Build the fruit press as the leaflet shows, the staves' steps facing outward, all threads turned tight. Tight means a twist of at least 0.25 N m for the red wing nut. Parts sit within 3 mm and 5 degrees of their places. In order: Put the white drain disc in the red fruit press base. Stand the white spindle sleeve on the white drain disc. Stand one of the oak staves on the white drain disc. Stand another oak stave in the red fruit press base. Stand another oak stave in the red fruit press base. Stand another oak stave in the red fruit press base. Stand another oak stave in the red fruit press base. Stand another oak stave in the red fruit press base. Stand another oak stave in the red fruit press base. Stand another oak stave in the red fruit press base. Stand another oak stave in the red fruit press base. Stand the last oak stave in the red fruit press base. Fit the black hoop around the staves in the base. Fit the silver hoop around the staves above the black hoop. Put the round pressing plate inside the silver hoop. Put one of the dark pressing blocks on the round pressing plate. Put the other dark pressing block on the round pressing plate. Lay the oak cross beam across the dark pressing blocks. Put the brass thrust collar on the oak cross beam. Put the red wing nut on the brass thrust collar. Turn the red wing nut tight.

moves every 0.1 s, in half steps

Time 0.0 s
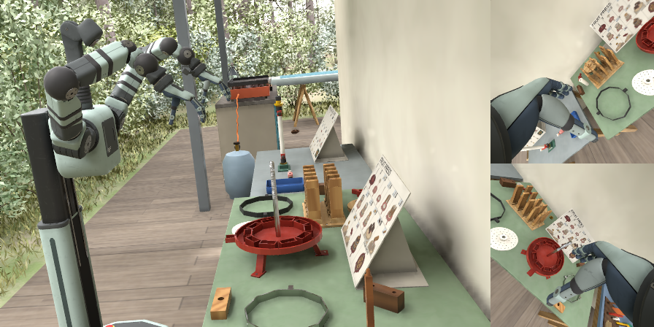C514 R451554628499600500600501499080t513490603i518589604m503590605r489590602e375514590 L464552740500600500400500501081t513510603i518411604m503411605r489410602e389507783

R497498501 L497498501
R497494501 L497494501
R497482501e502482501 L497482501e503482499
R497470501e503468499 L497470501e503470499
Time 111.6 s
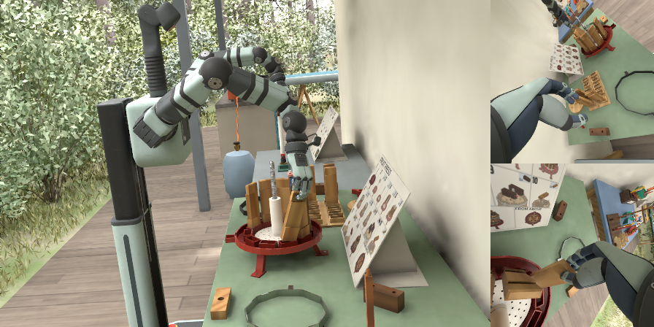C514 R529609592475595517528524407007t513529604i519549605m505548605r492537546e479518603 L529571769501600500467500594030t512482604i520440605m506439605r492466555e454518796

R481496542475500487500
R468498533481500479500
R460502522488498476500
R456510512490498475500e485484495
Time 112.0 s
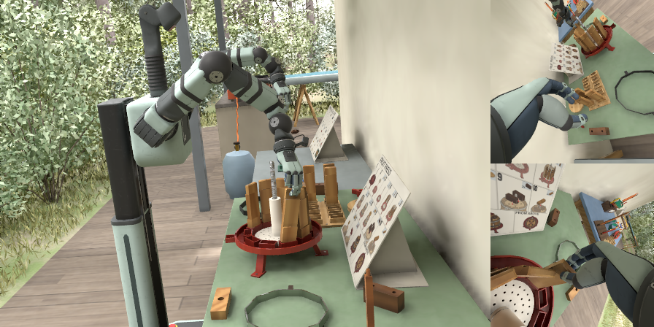C514 R525609599485599503530508405007t513529604i519549605m505548605r492537546e477514606 L529571770501600500467500594030t512482604i520440605m506439605r492466555e454518796

R459516506494500477500e491486504
R471518504e499494506
R487516500500500496500
R494510499
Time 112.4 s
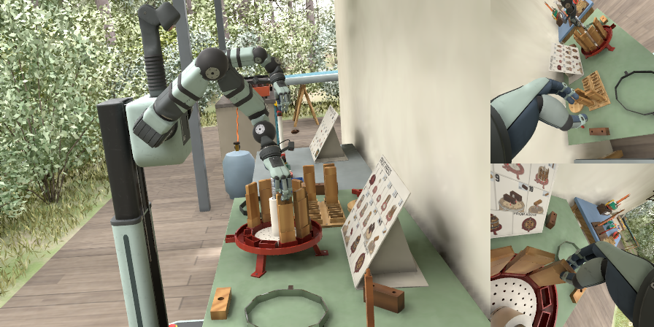C514 R518612600499600500531500405007t513529604i519549605m505548605r492537546e476513606 L529571770501600500467500594030t512482604i520440605m506439605r492466555e454518796

hold
hold
Rt500515495m500492496
hold
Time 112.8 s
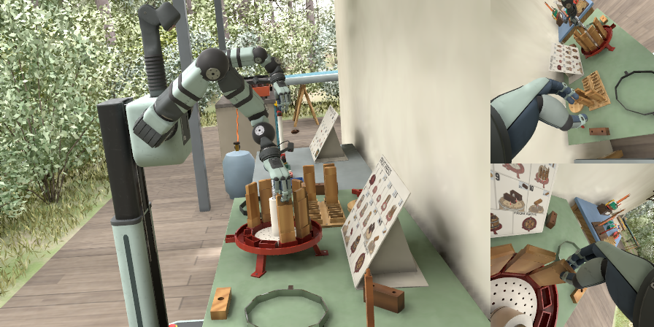C514 R518613600499600500531500405007t513529604i519549605m505548605r492537546e476513606 L529571770501600500467500594030t512482604i520440605m506439605r492466555e454518796

hold
R499500497
hold
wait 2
Rt500508498i500496499m500496498 L505496503499492502500
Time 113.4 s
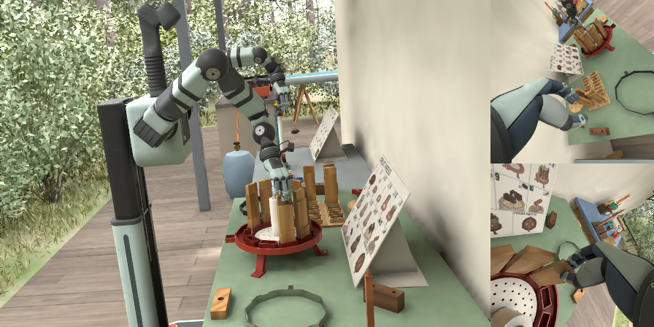C514 R518613600499600500531500405007t513529604i519549605m505548605r492537546e476513606 L529571770501600500467500594030t512482604i520440605m506439605r492466555e454518796

R498496499t500501500i500499500m500499500 L515494510499482502500
R498480499t500499500i500501500m500501500 L527502518499468502500
R498458499500498500500 L535510524498454504500
R501430498500486500500t500500499i500501500m500501500 L537516525496446503500
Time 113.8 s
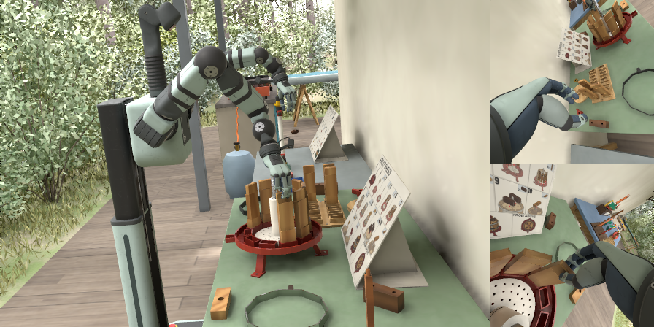C514 R518609600498600500532500405010t513526605i519550605m506549605r492537546e474510606 L535572774498600499446500584030t512482604i520440605m506439605r492466555e456520796

R506408496500472500500t500499500i500502500m500501500 L537518525496440503500
R521396493501456498500t500495500i500506500m500506500r500499504 L533518523496438503500
R539396488501444498500t500492500i500509500m500509500r500497505 L532518521496436503500
R559410485500440500500t500490500i500511500m500512500r500498506 L531518518496436503500
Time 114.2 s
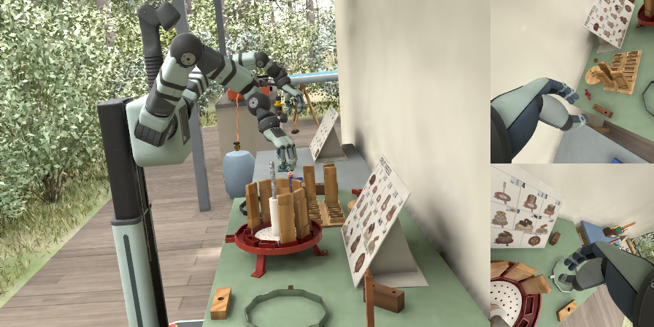C514 R523587599499600500559500419019t513523604i519555605m506554605r492535550e458501600 L543576779497600494414500551030t512482604i520440605m506439605r492466555e456524799

R576426482498440499500t500492500i500509500m500509500r500499505 L529518517495438502500
R583442481498446499500r500500504 L529518519496438500500e510516503
R581454482501454498500 L528518521496436500500
R564470485501468498500 L526518520494436499500
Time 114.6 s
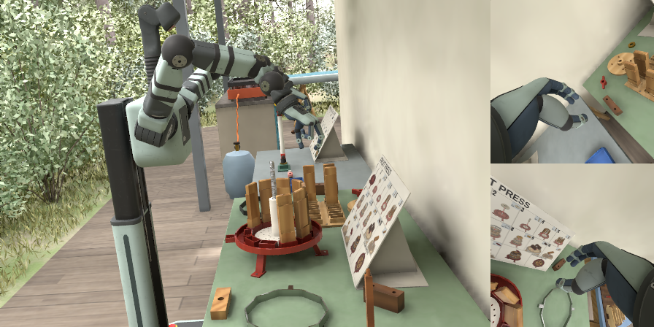C514 R541574596499600500586500448035t512515604i519564605m506563605r492534555e456502596 L550581783499599489400500506030t512482604i520440605m506439605r492466555e458526799

R544484488499480497500 L525518517495438497500
R523498494498488499500 L523518516495438497500
R509506496 L523518516495438497500
L522520518497436496500
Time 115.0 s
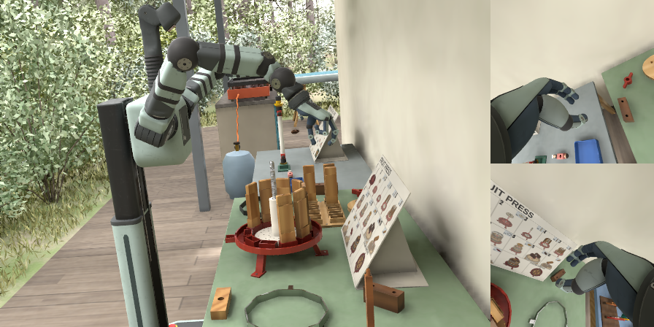C514 R548573594500600499591500457036t512515604i519564605m506563605r492534555e459504596 L556584787505599486406500465030t512482604i520440605m506439605r492466555e464526795

R498502499 L523522516497436496500
L523524516496438496500
L523526516496438494500
L523528516498436495500
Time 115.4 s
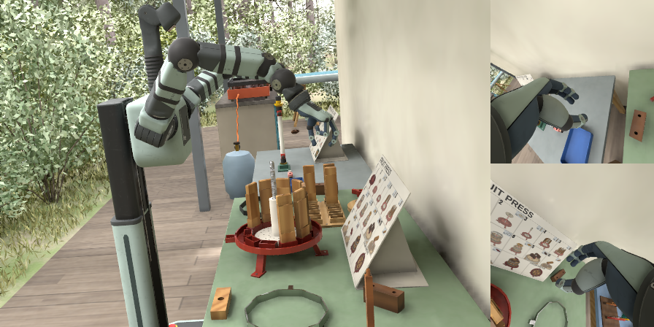C514 R548574594500600499590500457036t512515604i519564605m506563605r492534555e459504596 L562590791514598487433500426030t512482604i520440605m506439605r492466555e475526786

L524532514498438495500
L521538513499440493500
L517542511499444493500
L512538508500456496500
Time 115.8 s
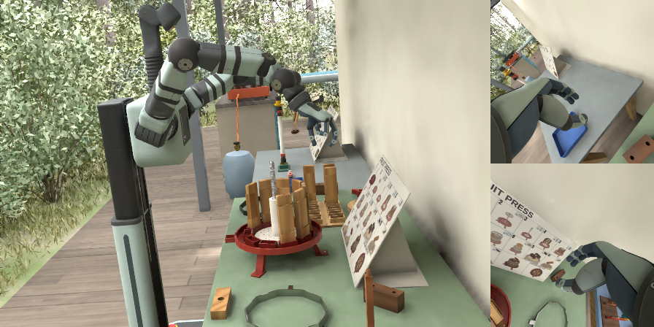C514 R548574594500600499590500457036t512515604i519564605m506563605r492534555e459504596 L568599795523597495478501402030t512482604i520440605m506439605r492466555e488533773

L506532505500468496500
L499522502502478496500
L496514500501488498500
L496506498500494500500
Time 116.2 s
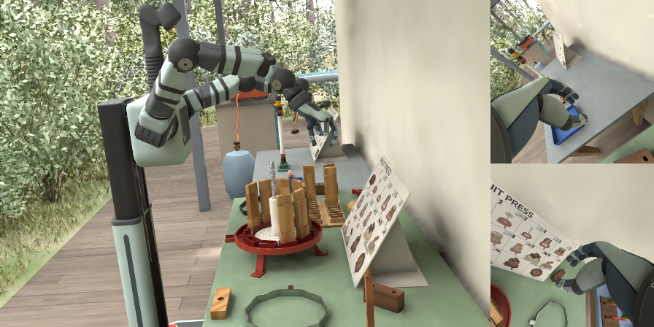C514 R548574594500600499590500457036t512515604i519564605m506563605r492534555e459504596 L569605796526597500496501400030t512482604i520440605m506439605r492466555e494539765

hold
hold
hold
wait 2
R497496501 L496498504
